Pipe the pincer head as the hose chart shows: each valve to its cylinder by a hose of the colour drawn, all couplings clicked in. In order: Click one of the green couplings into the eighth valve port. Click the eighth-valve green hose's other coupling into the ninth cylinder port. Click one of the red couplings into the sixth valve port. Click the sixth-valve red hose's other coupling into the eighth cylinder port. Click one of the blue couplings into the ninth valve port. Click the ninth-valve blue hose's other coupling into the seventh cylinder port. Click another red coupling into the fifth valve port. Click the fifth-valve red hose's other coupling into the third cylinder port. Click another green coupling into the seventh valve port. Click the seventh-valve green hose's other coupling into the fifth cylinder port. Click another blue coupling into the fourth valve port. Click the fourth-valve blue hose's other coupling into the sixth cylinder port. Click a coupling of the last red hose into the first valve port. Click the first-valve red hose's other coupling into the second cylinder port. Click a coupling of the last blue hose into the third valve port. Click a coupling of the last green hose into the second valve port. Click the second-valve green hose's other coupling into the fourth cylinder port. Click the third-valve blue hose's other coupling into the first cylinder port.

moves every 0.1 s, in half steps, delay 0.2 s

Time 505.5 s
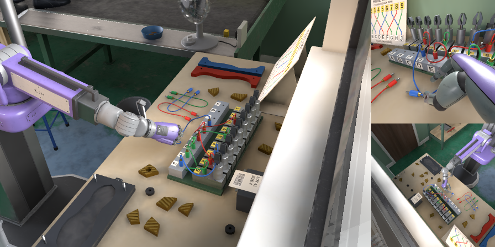C538 R478730538520570568597498474009t515528622i515566623m506536587r492531578l482533570e419693521

R508528543499496494500t500502500i500498500r500500499l501500500
R505528530t500501500i500501500r500500499l501500500
R503526512t500501500i500501500m499500500
R500520502t500499500i500503500l500500501
R498512492t500499500
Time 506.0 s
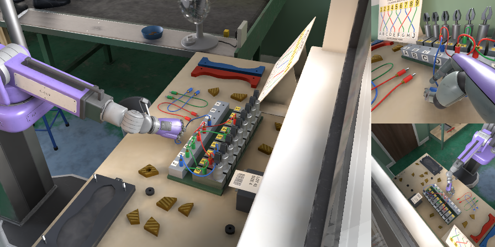C538 R480738551521571568597493478004t515531622i516564622m507536587r491531578l482532570e420700529

R497504486t499498500
R498502482t496497500
R495502479t496499501i499504501
R494508485t496500500i499501500
R496512493
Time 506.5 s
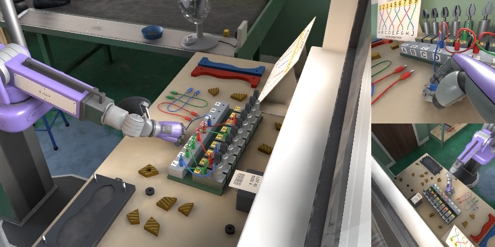C538 R480739548520571568597493478005t519531621i516565622m506536587r491531578l482532570e420701527

R497512497t495500500i500499500
Rt495505499i500495500m500500499r500500498l500500499
Rt495509497i501490498m501498496r500499496l501499496
R500510498t495511496i501486497
Rt496509497m500498496r500499496l502499496
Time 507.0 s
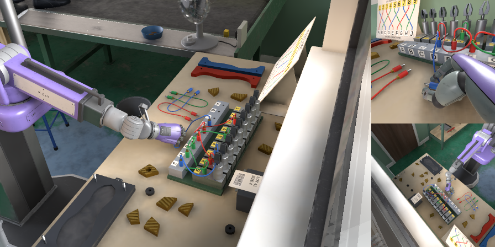C538 R480740547521571568597492478004t521534621i516568623m506536586r491531578l482532570e420702526

Rm500498496r500499496l501500496
Rm500498496r500499496
Rm500499496r500499496l501499496
Rm500499496r500499496l501500496
Rm500499496r500499496
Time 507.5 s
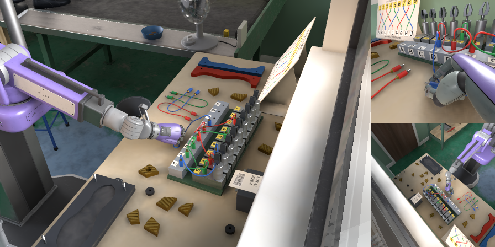C538 R480740547521571567597492478000t519540619i517565622m507533580r492530573l483532563e420702526

Rm500499496r500499496l500500497
Rm500499496r500499496l500500497
hold
Rm500500497r500500496
hold
R498506500
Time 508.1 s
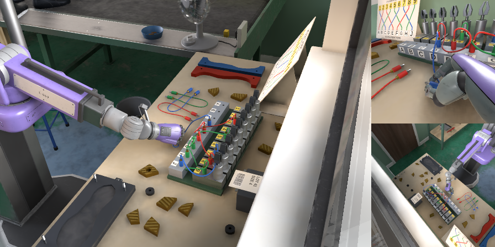C538 R480740547521571568597492478000t519540619i517565622m507532572r492528566l484531557e420702526

R498504500m500501498r500500497
R498500500
R498494498
R492478494499496504500
R487460487497488505500t498504499i501492499r500501498
R475448473494478508500t499500500i501497499
R464446459492470508500t500502499i501495499m500500501l500500502
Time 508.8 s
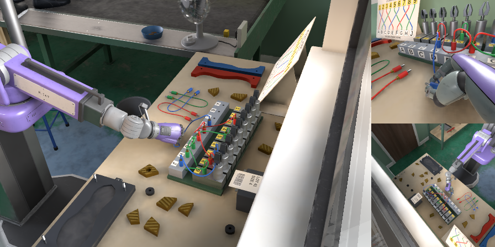C538 R479737546518571567598494480000t517538620i516563622m507533570r492528565l484531556e420698524

R449452448492464508500t500507498i501491498
R441466448494462508500t500509498i501490498l500500501
R444490463499466504500t500510497i501490497m500500499
R456514486503476503500t501511496i502489497
R489532517507496503500t502512496i502488497
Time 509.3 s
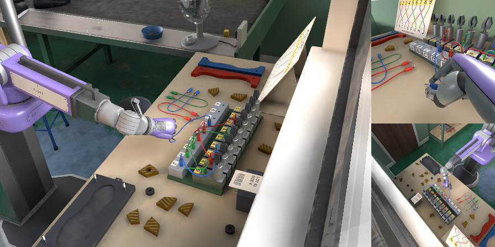C538 R466727535495576565600499509000t515537621i516562622m507533571r492529564l483531557e420687510

R523540540509514502500t502510497i502490498
R539538546506522501500t501506499i500494499
R538534541504522501500t501506498i500492498m500500501
R529528530502516500500t502509497i501492498
R519520518502510500500t502511496i501490498
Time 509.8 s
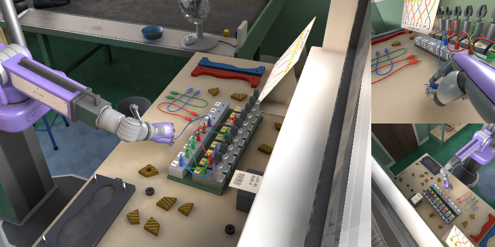C538 R469735542498573569600500503000t514537622i516561622m507533570r492529564l483531557e421696517

R508512508t502512495i502489497
Rt501508497i501493498m500500499
Rt501505498i501495499m500500501r499500499l501500502
Rt501506498i501493498m500500502r499501500l501500503
Rt501508497i501491498
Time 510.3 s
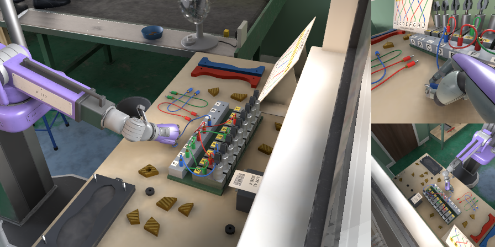C538 R473739546502572570600500497000t515538621i516562622m507533571r492529564l483531557e422699519

Rt501507498i501492498m500500502r500501500
R500498500t500501499i500497499m500500505r500500503l500500504
R500496500t500493500i500503500m500500508r500501507l500500507
Rt500491501i499505501m500503508l499501510
R498496500t500491501i499505501m500503506r499502506l500500505
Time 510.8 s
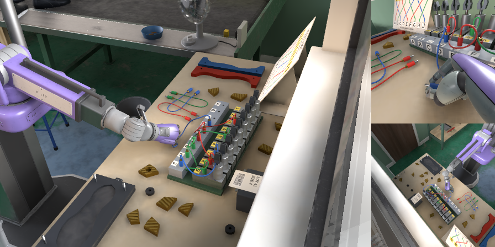C538 R473739546502572570600500497000t515537621i516562622m507533575r492529568l483531560e423699520

R498494498t500495501m499503506r499501503l499500502
R497482495t500498500m499502505r500501503l500501502
R497462486r500500502
R497446470r500500502l500501504
R498442445
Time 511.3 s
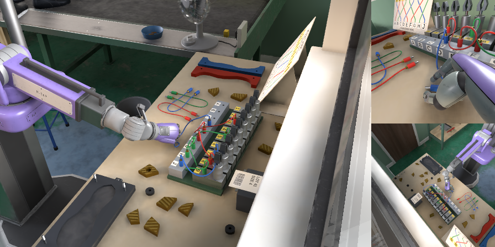C538 R473736545502572570600500497009t515528622i515568623m506536586r491531576l482532567e422696519

R497460435502500500500l500500502
R498494445504500499500
R496514466
R498512482
hold
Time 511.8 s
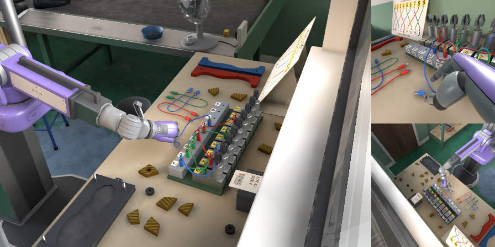C538 R473728533502571571600500497009t515528622i515568623m506537586r491531578l482532570e422691508

hold
hold
hold
R498500500
R498500502
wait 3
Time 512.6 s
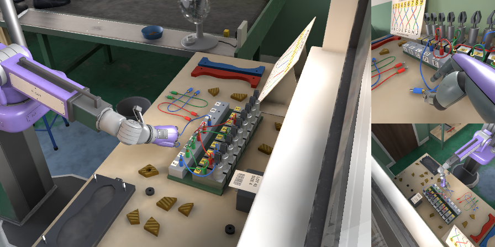C538 R473730532502571571600500497009t515528622i515568623m506537586r491531578l482532570e423692508

R503512522500488492500
R508526543501478485500
R507534550501482487500
R501532539t500502500i500497500
R496526526
R497522515t501507498i501493499m500499499r500499498l501500499
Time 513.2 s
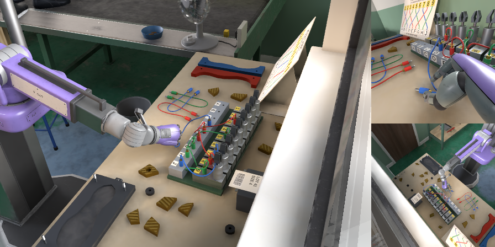C538 R474735540500571571599493508009t515528622i515568623m506537586r491531578l482532570e425699512

R499522504t500502500i500498500m500500501r500500499l500500501
R498520500t500503499i500496499m500499500l500500501
R498514500t498506499i501493499m501499497r500499497l501500499
Rt497509497i502488497m501498496r500499496l502499496
Rm500498496r500499496
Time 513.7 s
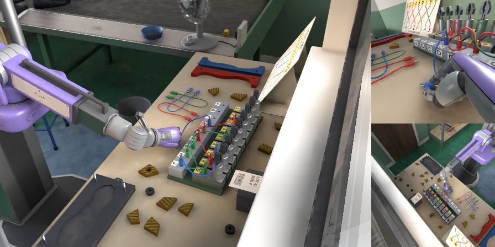C538 R474740542500570571599493507000t519534620i516563622m506536586r491531578l482532570e425702513

Rt497508498i502488497m500498496r500499496l502499496
Rm500498496r500499496l501499496
Rm500499496r500499496l501499496
Rt496509497i501487496m500499496r500499496l501499496
Rm500499496r500499496
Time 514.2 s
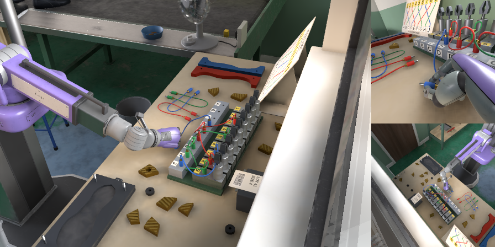C538 R474740542500570571599492507000t520537620i517561622m507533580r492530573l484530563e425702513

Rm500499496r500499496l500500498
Rm500499496r500499496
R498508500
R498504500m500500497r500500496l500501499
R498502500
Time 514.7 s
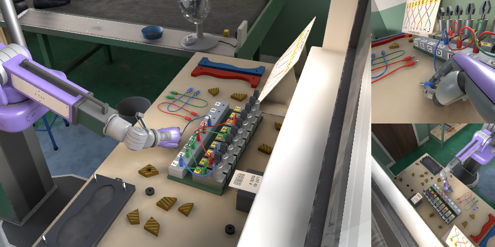C538 R474740543500570571599492507000t520537620i516561622m507532573r492528568l483530559e425702513

R498498500
R498486500m500501498r500500497l501501499
R498468500
R498448500t498506498i501491498
R498432500t499503499i501495499m500500501r500501499l500500502
R500418500493498497500m500500503r500501500l500500504
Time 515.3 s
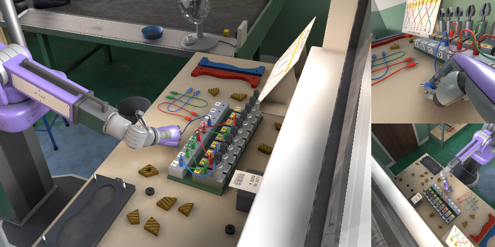C538 R474736543500570571599493507000t517536621i516560622m507533570r492528565l483531556e425697514

R502404500484492491500t499506499i501493498r500501501
R502420500481490490500t500508498i501492498r499501500l501500502
R500456500488494492500t500509497i501490497m500500499r499500498l501500500
Rt501511496i502489497l501500499
R498498500t500507498i501493499m500500498r500500497
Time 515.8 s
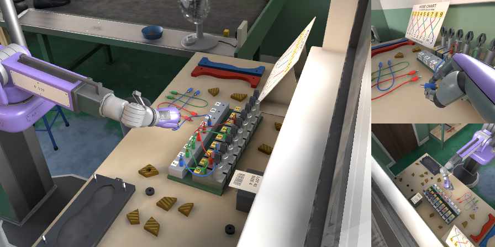C538 R474716542500578563599489513000t516535622i516559622m507533573r492529566l483531558e425680516

Rt500505498i501495499m500500501r500500499l501500502
Rm500500502r500500501
Rt501507498m500500503l501500504
Rm500500503r500500501
R500490500493496497500t501508498i501493498
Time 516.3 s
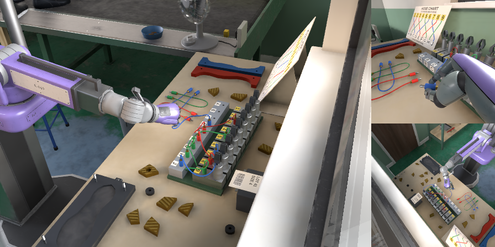C538 R474716543501578563599489513000t515534622i517559622m507533573r492529566l483531559e425680516

R504466499476490487500m500501500r500500499l500500501
R508446498462484478500t501508498m500500499r499500498
R512444497453480476500
R515450494453480476500r500500497l501500500
R519456492453480476500m500500499
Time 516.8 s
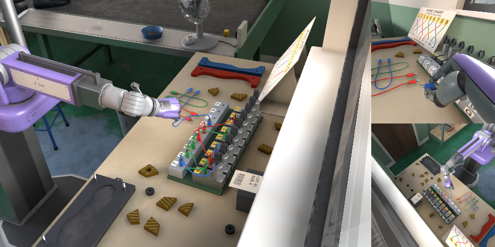C538 R476710542504588548596482523000t515534622i517559622m507533574r492529568l483531560e425670519

R524462486453480474500
R531468483453478474500
R536476477453480474500t501510497i501491498m500500499l501500500
R540482470453480474500t501512496i501490497m500500498r499500497l501500499
R546486467453480474500t501513495i502488496
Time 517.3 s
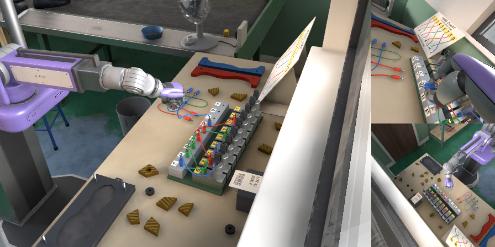C538 R483701537519597511584478549000t515534622i517559622m507533573r492529566l483531559e429659525

R555490461453480476500t501515495i502486496m500500498l500501499
R562496457453482474500t502516494i503485495
R569500451453482474500t502517493i503484495m500500498r500500498
R572508449453482474500l501500500
R576524448455482475500
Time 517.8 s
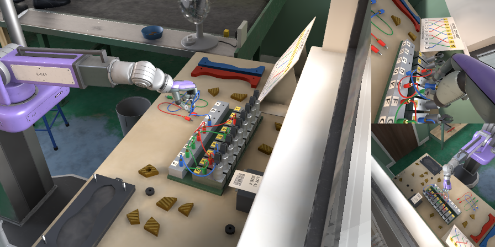C538 R497698527541588478570485570000t515535622i517558622m507533571r492529564l482531557e437659524

R571544453462484478500
R555564463476490487500
R537572473
R521570485499500496500
R510560491
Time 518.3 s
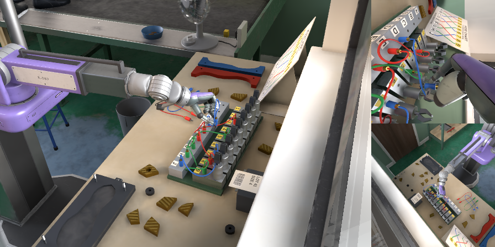C538 R515708515558571460558498581000t515536622i518559622m507533570r492529564l483531557e449672520

R503548495t502515494i501485495
R501532496t501510497i500490497l501500500
R500516498t501508498i500492498m500500501l501500501
Ri500492498l501500502
Rm500500502r499501500
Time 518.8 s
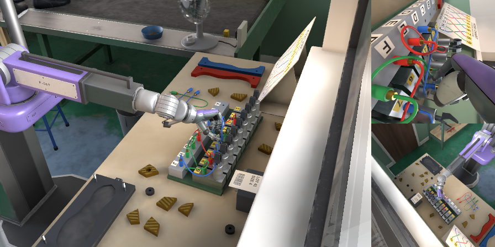C538 R518721514559570460559497581000t515536622i517559622m507533570r492529564l483531557e451681518

Rm500500502l501500502
R498498498
R496502499504500491500
R491508498506500482500
R491510498507500484500t501510497i501491498l501500502
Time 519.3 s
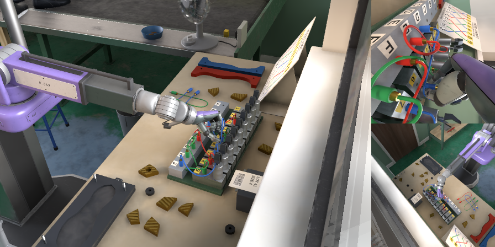C538 R518721514559570460559496581000t515535622i517559622m507533572r492529565l483531558e450682518

R495508497t501509497i501492498r500500499l501500501
R498506498
R498504498l501500501
R498502500
R500502500
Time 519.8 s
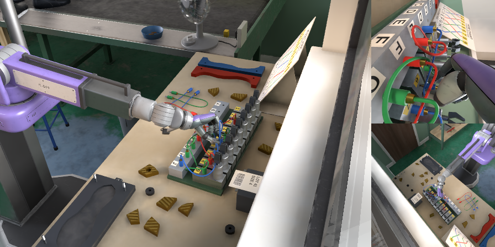C538 R517723514565566462558489581000t515535623i516559622m507533573r492529565l483531558e447687517

hold
hold
R498502498t501511496i501490497
R498504498t502512496i502489497m500500499r500500498l501500500
R500504498t502514495i502487496m500500498
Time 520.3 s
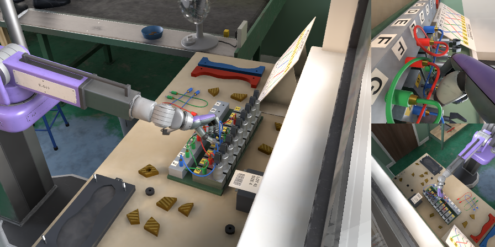C538 R517724514565566462558489581000t515535622i516559622m507533573r492529565l483531558e447687517

R499504496t502515494i502485495l501500499
R499504496t503516494i503483495
Rt503517493i503482494r499500498
Rm500500499
hold
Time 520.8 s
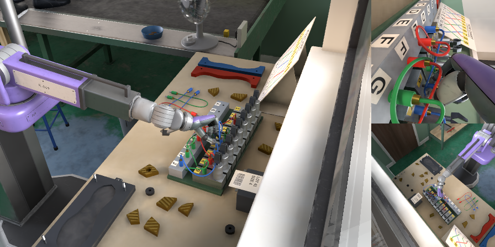C538 R517724514565566463558489581000t514537622i516560622m507533571r492529564l483531557e447688517

hold
R502502498
R503502497
R503502497
hold
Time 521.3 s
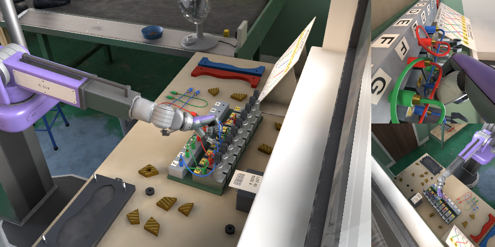C538 R517724514565566463558489581000t513537622i516559622m507533570r492529564l483531557e447688517

hold
R502504498t503518493i503481494
R503504495t504519492i504480493
hold
R501506496
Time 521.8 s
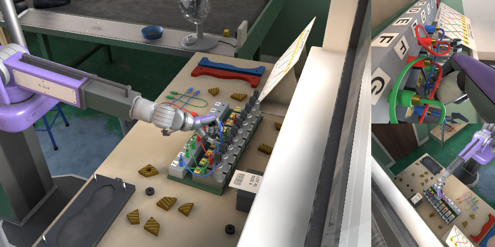C538 R518725514565566463558489581000t513537622i517559622m507533570r492529564l483531557e448688517

hold
R501506496
hold
hold
hold
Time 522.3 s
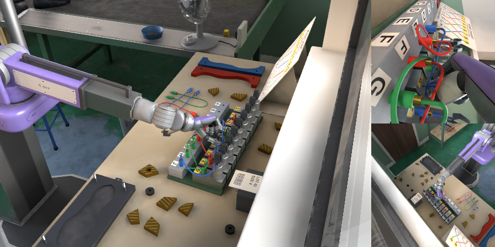C538 R518725514565566463558488581000t511540620i524557622m507533570r492529564l483531557e448689517

R501502494t506514495i495483494
Rt506511496i495486495
Rt506510496i496486495
R501500494t504508498
Rt503506500i499495498m500500502l501500502
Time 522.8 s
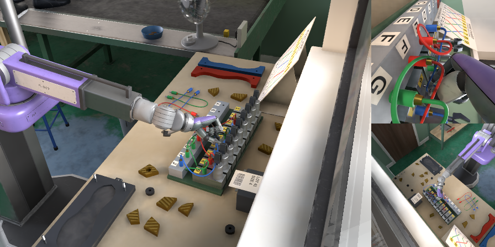C538 R518725513565566463558489581000t513543620i519551620m507533570r492529564l483531557e448689517

Rm500500503r500500501l501500503
Ri500494498m500500504
Rt504507498r500500501l501500503
hold
hold
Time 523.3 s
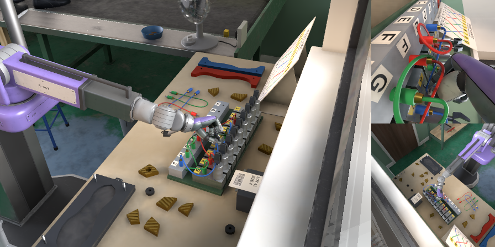C538 R518725513565566463558489581000t512543621i517552620m507533572r492529566l483530559e448689517

R500498498
R498496498t503506498i501495498m500500503r499500501l500500502
Rt503501499i500501500m500501509r499501506
Rt503493501i499508502m500501507l500501508
Rt503487501i498512502m500502512l500501506
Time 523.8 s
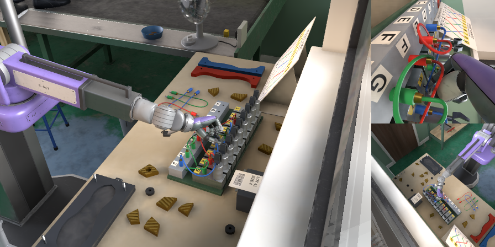C538 R518725513565566463558489581000t513543621i517553620m507533573r492529569l482530561e448688517

Rt501484500i498512502r500501503
Rt500485500i498509501m500502507r500501503l500501502
Rt499488500i499504500r500501503l500501502
Rt500498500i500501500r500501503l500501502
Rt500503500r500500502l500501504
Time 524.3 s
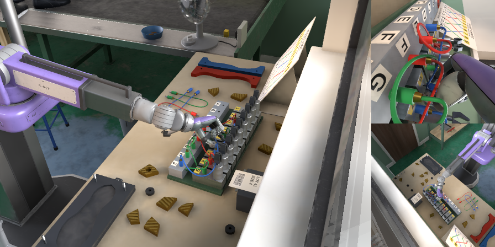C538 R518725513565566462558489581012t515525621i515567623m507536586r491531576l482531567e448688517

hold
hold
hold
hold
R500498498497494505500
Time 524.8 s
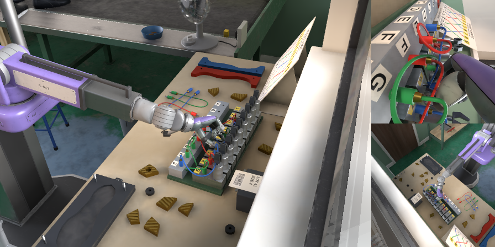C538 R518725513565566462558489581009t515528621i515567623m507536586r491531578l482532570e448688517

R502496498494486512500
R503494497492478518500
R506494499491472523500
R510494498491470523500
R512492497491470523500
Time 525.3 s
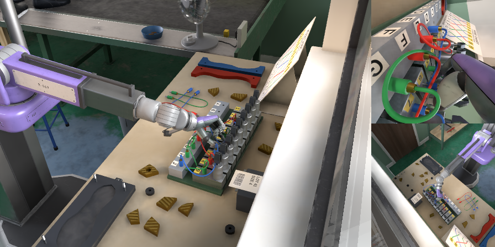C538 R519725513562571468547499588009t515528621i515567623m507536586r491531578l482532570e454684513

R510494498491472523500
R508492498492476520500
R506494499493482516500
R506494499496488511500
R502496500497492507500
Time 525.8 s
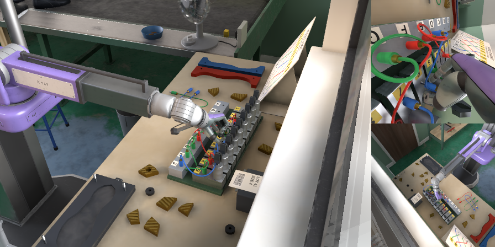C538 R521724513555579475525513596009t515528621i515567623m507536586r491531578l482532570e466677508

hold
hold
hold
R500494500502502498500
R502490500
R504486499499502496500
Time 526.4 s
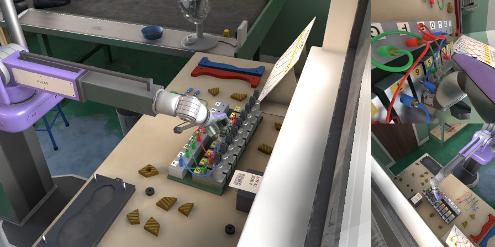C538 R522724513554581476521515597009t515528621i515567623m507536586r491531578l482532570e468676507

R504484499499502496500
R504486501499502496500
R502490500
R500494500500500498500
hold
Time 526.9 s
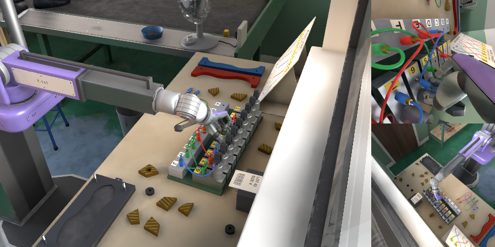C538 R523721513555579475523514596009t515528621i515567623m507536586r491531578l482532570e469674508

hold
R498498500i500502500
R496500501t500504500i500499500
hold
R498498500i500499500
Rt500503500i500499500
Rt499503500i500499500
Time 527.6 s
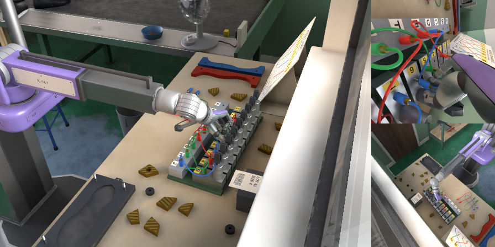C538 R523721513556579475523514596006t515531621i515566623m507536586r491531578l482532570e468674508

hold
Rt500503501i500498500
Rt500503501
Rt500503500i500498500
Rt500505500i501496500
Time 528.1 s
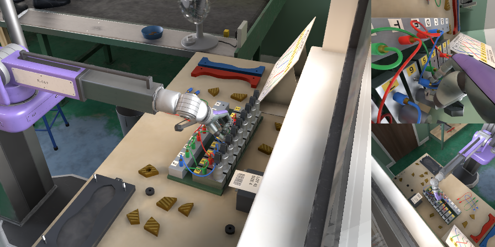C538 R523721513556579475523514596001t515535622i515565623m507536586r491531578l482532570e468674508

Ri501495499
Rt500504500i501495499
Rt499505499
Ri499503500
Ri499504501
